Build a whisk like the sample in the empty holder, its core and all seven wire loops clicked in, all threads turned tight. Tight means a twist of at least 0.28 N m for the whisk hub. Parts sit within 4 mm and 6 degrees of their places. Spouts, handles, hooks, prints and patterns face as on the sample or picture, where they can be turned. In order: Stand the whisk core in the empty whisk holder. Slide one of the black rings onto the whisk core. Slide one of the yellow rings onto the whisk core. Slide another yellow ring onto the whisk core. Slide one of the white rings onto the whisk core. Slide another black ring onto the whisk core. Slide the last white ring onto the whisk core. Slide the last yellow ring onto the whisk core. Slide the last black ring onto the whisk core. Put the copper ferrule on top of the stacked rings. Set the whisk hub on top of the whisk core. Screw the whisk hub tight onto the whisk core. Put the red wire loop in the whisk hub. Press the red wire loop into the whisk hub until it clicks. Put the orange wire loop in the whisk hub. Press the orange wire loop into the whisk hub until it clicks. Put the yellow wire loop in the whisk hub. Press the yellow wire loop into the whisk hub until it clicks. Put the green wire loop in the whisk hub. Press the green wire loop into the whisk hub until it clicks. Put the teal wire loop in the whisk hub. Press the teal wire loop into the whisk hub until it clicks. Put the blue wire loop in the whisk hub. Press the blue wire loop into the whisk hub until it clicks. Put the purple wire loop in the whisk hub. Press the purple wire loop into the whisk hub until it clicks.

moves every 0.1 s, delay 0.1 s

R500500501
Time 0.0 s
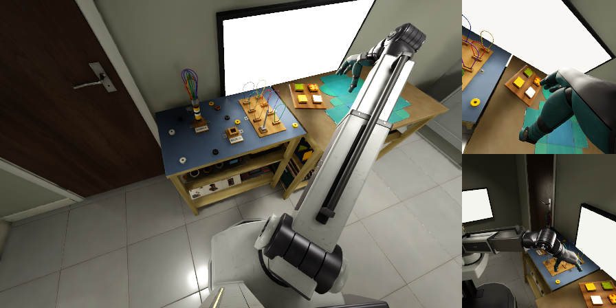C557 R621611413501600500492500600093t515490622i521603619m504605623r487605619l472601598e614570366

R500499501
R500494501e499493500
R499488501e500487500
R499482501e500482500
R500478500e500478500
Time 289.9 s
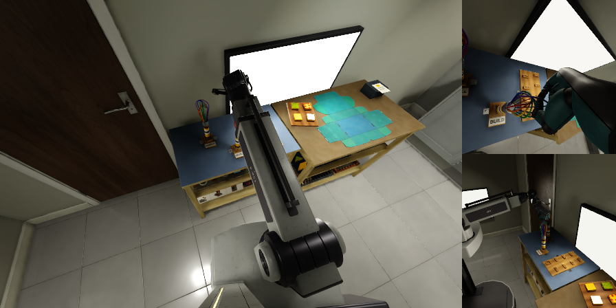C557 R511645407507599487530510595000t517541603i520550601m507534579r492530571l483531564e510597363

hold
hold
Ri500501500
Rt500499500i499503501m500500502r500500501l500500502
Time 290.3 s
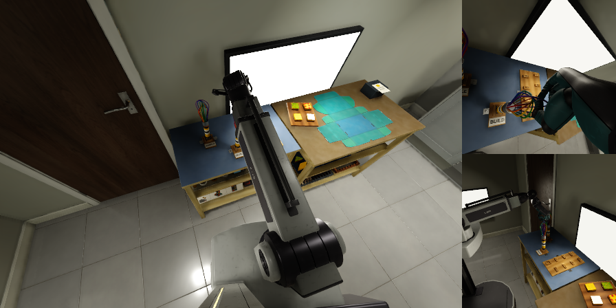C557 R511645407507599487530510595000t517541603i520550601m507534579r492530571l483531564e510597363

Rt500496501i499507502m500501505r500501503
Rt500494501i498510503m499502507l499502504
Rt500494501m499501505r499501503l500502504
Rm500501503r499501503l500501502
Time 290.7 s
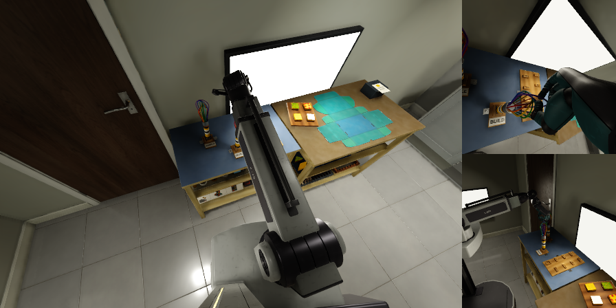C557 R511645407507599487530510595000t517536604i519559604m506535585r492531574l482532566e510597363

Rl500500502
Rr500500502
hold
R501500501501500499500l500500501
R501500500503500499500l501500502
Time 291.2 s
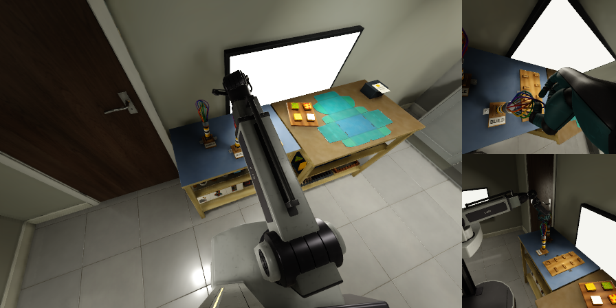C557 R511645407507599487530510595000t518534604i518561604m507536586r491531578l482532569e510597363

R500499500504500499500
R501499501504500499500
R501500501503500499500l500500501
hold
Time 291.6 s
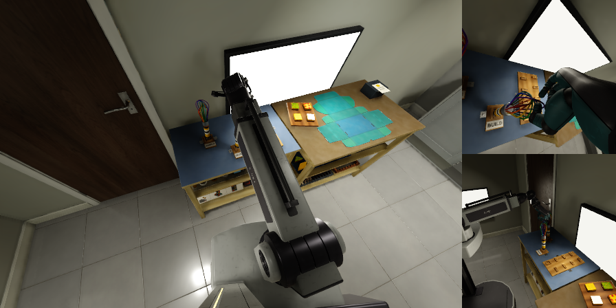C557 R511645407509599493530504595000t518534604i518561604m507536586r491531579l482532570e509599360

hold
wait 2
R501499501
R501496501
R501493501
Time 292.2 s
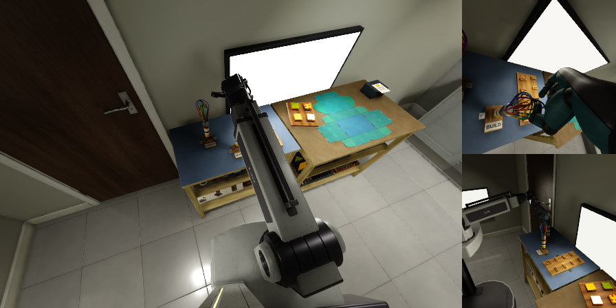C557 R511644407509599493530504595000t518534604i518561604m507536586r491531579l482532571e509598360

R501493501
R501495503
R503497508
R504500512
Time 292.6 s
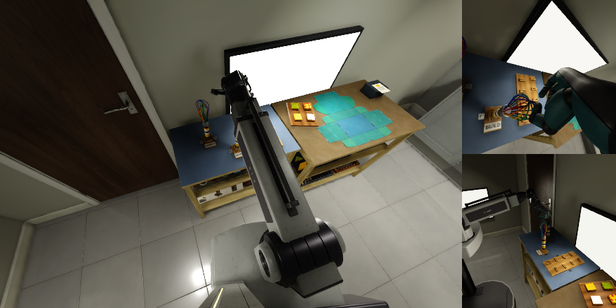C557 R511642408509599493530504595000t518534604i518561604m507536586r491531579l482532571e509596362

R503503510
R502504505
R501506502
R501508501
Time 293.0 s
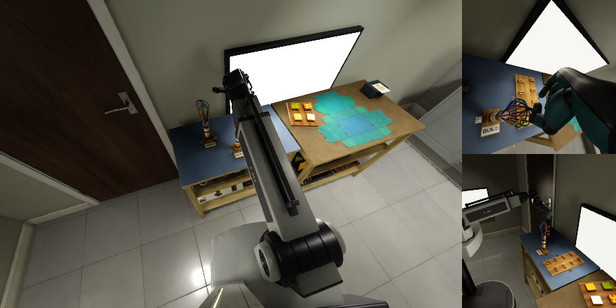C557 R512643411509599493530504595000t518534604i518561604m507536586r491531579l482532571e510597364

R501508501
R501510501
R501512502
R501513502t501497506
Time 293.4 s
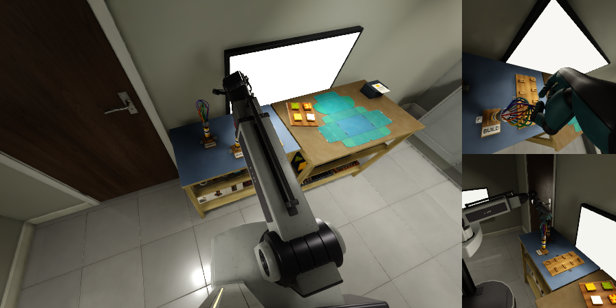C556 R512645411509599493530504595000t516537598i518561604m507536586r491531579l482532571e510599365

Rt502496506
R501511501t502495508
Rt503494509
Rt503493510
R501510502t504489512i500502500
R501508502t503486512i499506501
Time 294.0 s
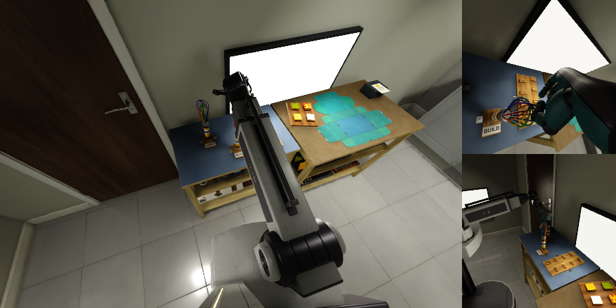C556 R512645412509599493530504595000t516537598i518562605m507536586r491531579l482532571e510599366

R501505501t503479512i499509501
R501503500t503479510i499510500
R501502500t503479507i499510500
R500500498t500475506i498510502
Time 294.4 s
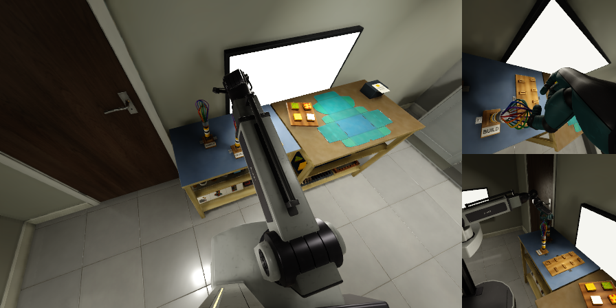C557 R512643412509599493530504595012t518527605i517573605m507536586r491531579l482532571e510597365

R500497497t500470507i498511507
R499491495t499463509i498511511
R501485494t498482510i499509513
R504478487t499502508
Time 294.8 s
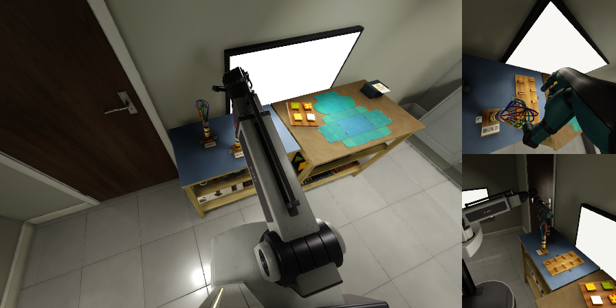C557 R512638409509599493530504595054t516493618i514589620m507536586r491531579l482532571e510594363

R506474478t498511505
R506472475i501501501
R505474477t499505500
R504480483
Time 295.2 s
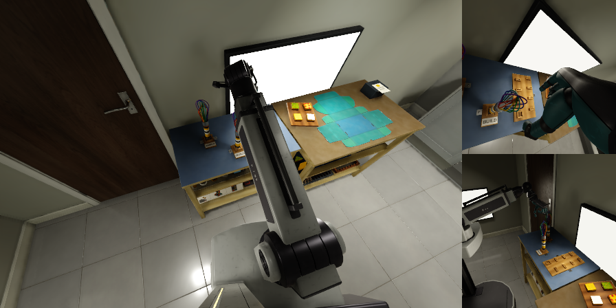C557 R514627400509599494530503595043t515504621i515590621m507536586r491531579l482532571e512585353

R503487489
R502494495
R502499499
hold
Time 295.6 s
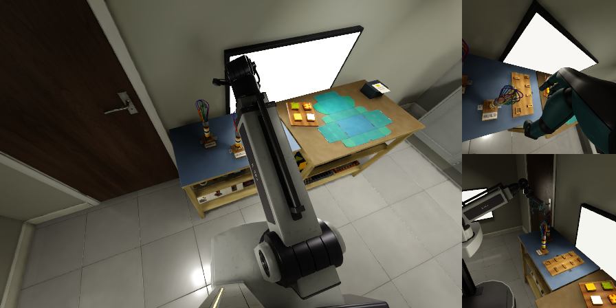C557 R515624396509599493530504595043t515505621i515590622m507536586r491531579l482532571e513582350

hold
hold
hold
hold
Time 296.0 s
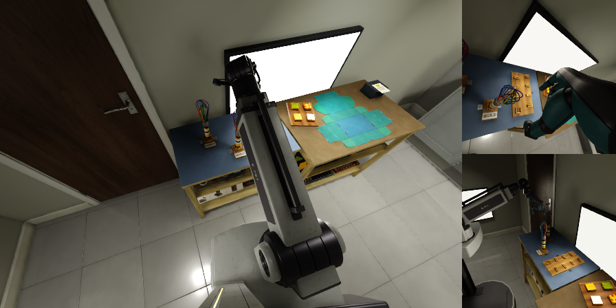C557 R515624396509599493530504595043t515505621i515590622m507536586r491531579l482532571e513582350

hold
hold
hold
hold
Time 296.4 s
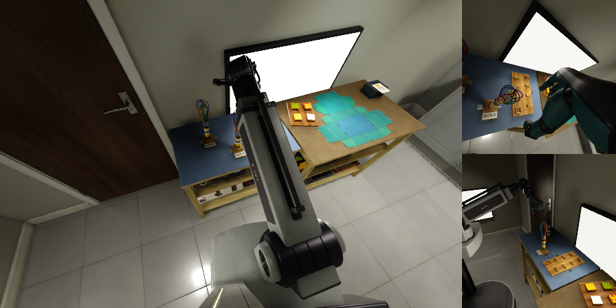C557 R515624396509599493530504595043t515505621i515590622m507536586r491531579l482532571e513582350

done
